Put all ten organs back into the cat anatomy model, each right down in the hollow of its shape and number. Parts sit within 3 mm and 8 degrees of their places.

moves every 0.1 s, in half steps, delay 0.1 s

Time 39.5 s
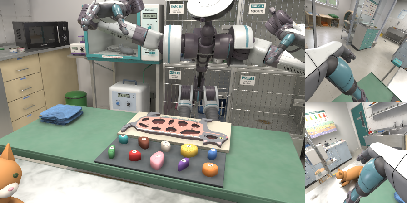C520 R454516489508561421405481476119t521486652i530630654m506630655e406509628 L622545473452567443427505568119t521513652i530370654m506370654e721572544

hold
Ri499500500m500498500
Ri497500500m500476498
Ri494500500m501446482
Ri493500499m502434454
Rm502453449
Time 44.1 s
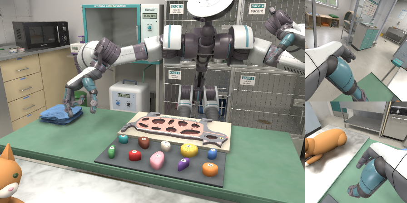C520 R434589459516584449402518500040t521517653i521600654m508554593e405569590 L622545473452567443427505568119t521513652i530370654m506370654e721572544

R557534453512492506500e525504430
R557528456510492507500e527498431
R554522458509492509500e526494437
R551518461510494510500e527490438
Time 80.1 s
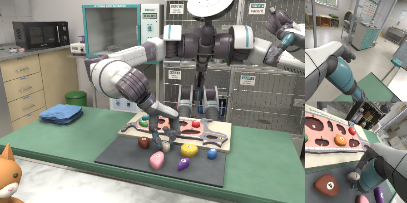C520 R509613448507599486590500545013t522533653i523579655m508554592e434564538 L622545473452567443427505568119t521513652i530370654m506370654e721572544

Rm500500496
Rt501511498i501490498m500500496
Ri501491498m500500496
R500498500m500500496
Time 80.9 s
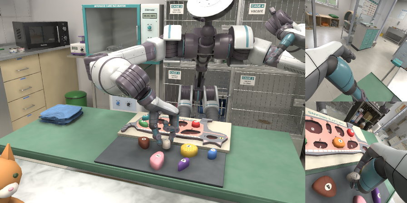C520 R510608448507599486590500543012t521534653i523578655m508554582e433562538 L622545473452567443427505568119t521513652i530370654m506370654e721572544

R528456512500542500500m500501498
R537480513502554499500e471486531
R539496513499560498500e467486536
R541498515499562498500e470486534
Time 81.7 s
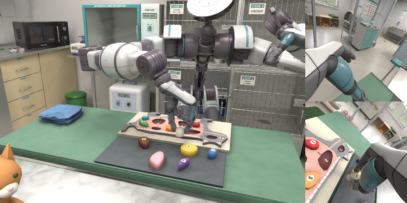C520 R524600454494599486594501467012t521534653i523578655m508555579e424554547 L622545473451567443427505568119t521513652i530370654m506370654e721572544

R542502514499562498500
R542502514498562501500
R541500512498562501500
R543498511497562500500e532488462
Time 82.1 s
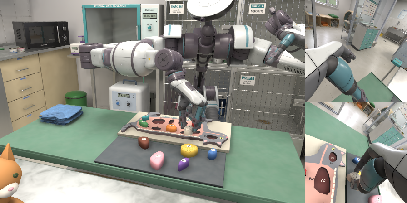C520 R532601457488599490570501429012t521534653i523578655m508555579e425551546 L622545473452567443427505568119t521513652i530370654m506370654e721572544

R541500512498562501500e540490453
R541500512498562501500e552492445
R541502512500564500500e560496439
R541500512500564500500e567494436
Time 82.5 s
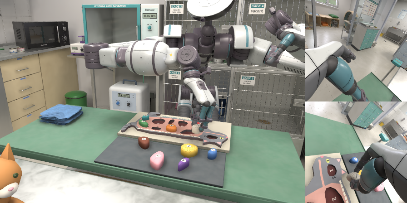C520 R541601459486599495532500405012t521534653i523578655m508555579e433549537 L622545473452567443427505568119t521513652i530370654m506370654e721572544

R541502512500562503500e578496433
R540500511500562503500e583496434
R538502512501558502500e581500441
R534506512502552503500e574502449
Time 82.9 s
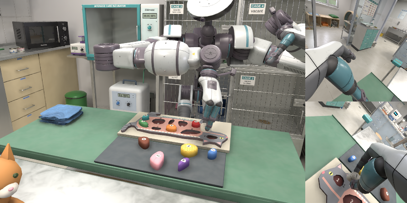C520 R549601462486599502487500401012t521534653i523578655m508555579e447548524 L622545473452567443427505568119t521513652i530370654m506370654e721572544

R527512510502542503500e567490459
R519522506502534503500e552478469
R512524503501520502500e531476482
R507524502500510503500e517484490
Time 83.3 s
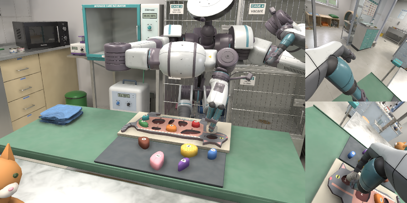C520 R554604464486599507459501409012t521534653i523578655m508555579e460547516 L622545473452567443427505568119t521513652i530370654m506370654e721572544

R501514502e505492496
R500506500500500500500e500496500
hold
hold
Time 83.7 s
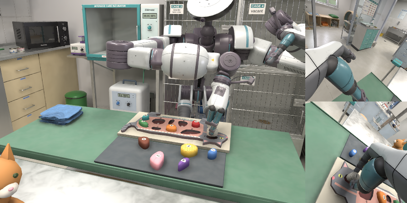C520 R554606464486599507457500410012t521534653i523578655m508555579e462545515 L622545473452567443427505568119t521513652i530370654m506370654e721572544

R500504500500498500500
R502508499502496499500
R500510500
R500510500
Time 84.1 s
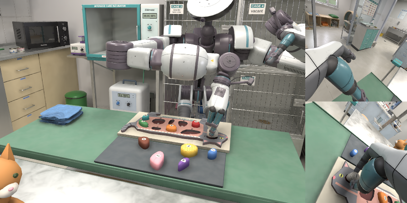C520 R555608464486599508459501409012t521534653i523578655m508555579e462545515 L622545473452567443427505568119t521513652i530370654m506370654e721572544

R500510500
R500508500
R500508500
R500510500
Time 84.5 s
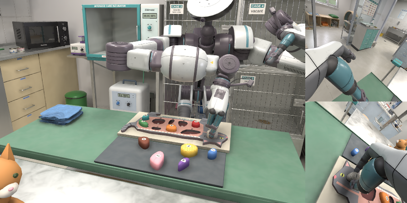C520 R555609464486599508459501409012t521534653i523578655m508555579e462546515 L622545473452567443427505568119t521513652i530370654m506370654e721572544

R500510500
R500508500
hold
hold
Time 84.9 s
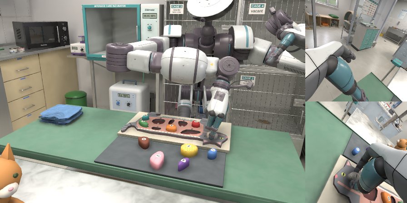C520 R555611464486599508459501409012t521534653i523578655m508555579e462547515 L622545473452567443427505568119t521513652i530370654m506370654e721572544

Rt501508498i501493498m500501499
R500500500t500503500i500498500m500500499
Rt500499500i500501500m500499500
Rm500499501
Rt500499500i500501500
R500496500i500501500
R500484500t500497500i499503500
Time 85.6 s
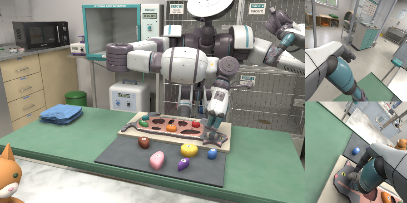C520 R555611464486599508459501409015t521532654i523580655m509555580e462547515 L622545473452567443427505568119t521513652i530370654m506370654e721572544

R498472497500498500500t500494500i499508500m500500502
R489464485500488503500t501492500i499510500m500499506
R480464473500474503500t501492500i499510500m500500507e473466517
R467476455501458504500t500496500m500500508
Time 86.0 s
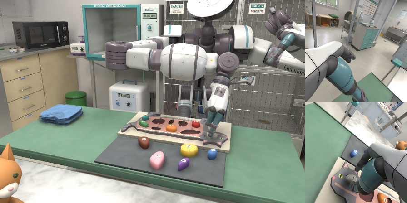C520 R554606463485599507462501407024t521526654i522587655m509554582e461545515 L622545473451567443427505568119t521513652i530370654m506370654e721572544

R456488443502448506500m500500507
R450500435501442509500m500500505
R448500432499438508500e445494540
R449500433498438507500e446496542
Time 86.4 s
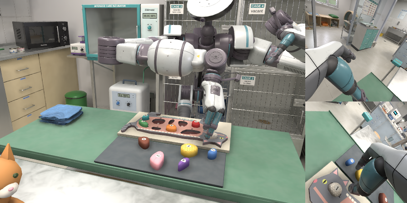C520 R546603452478598502496501400031t521522654i522593655m509554591e451541522 L622545473451567443427505568119t521513652i530370654m506370654e721572544

R449498433495438506500m500500501e448504541
R447502434495438506500e453510537
R447504434495438506500e459506535
R450502438494442505500
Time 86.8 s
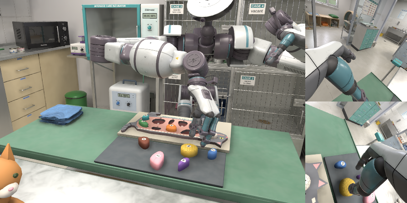C520 R535603437474596489540501408031t521522654i522593655m509554592e441541529 L622545474451567443427505568119t521513652i530370654m506370654e721573544

R454500444495448504500
R461508454495456504500
R471508460494466502500
R480514475496478501500
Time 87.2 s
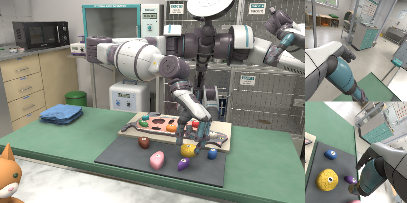C520 R526603425477594477571500430031t521522654i522593655m509554593e437542533 L622545474452567443427505568119t521513652i530370654m506370654e721572544

R488514487497486500500
R494510495
hold
hold
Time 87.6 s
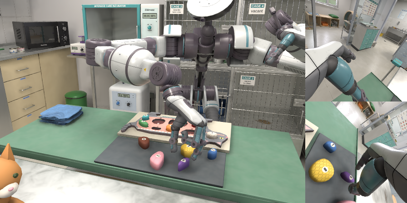C520 R523606421480594472579499439031t521522654i522593655m509554593e436545534 L622545473452567443427505568119t521513652i530370654m506370654e721572544

R503514500t500503500i500497500
R503528500t500506500i500493500e502504499
R502534499t500506500
R499528498t500506500i501493500
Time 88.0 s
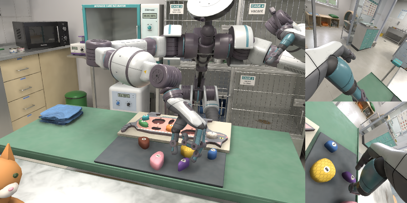C520 R523608421480594472579499439027t521525654i522591655m509554593e436546534 L622545473452567443427505568119t521513652i530370654m506370654e721572544

R500522500t500505500i501493500
R500512500t500505500i501493500
Rt500506500i501493500
Rt500506500i501494500
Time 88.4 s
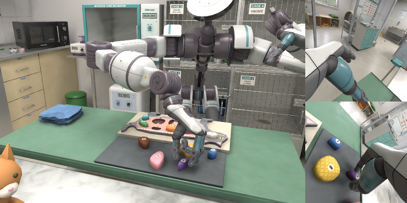C520 R523613421480594472579499439016t521531654i523582655m509554593e436547534 L622545473452567443427505568119t521513652i530370654m506370654e722572544

Rt500506500i501494500
Rt500506500i501494500
Rt500506500i501494500
Rt500503499i500497499
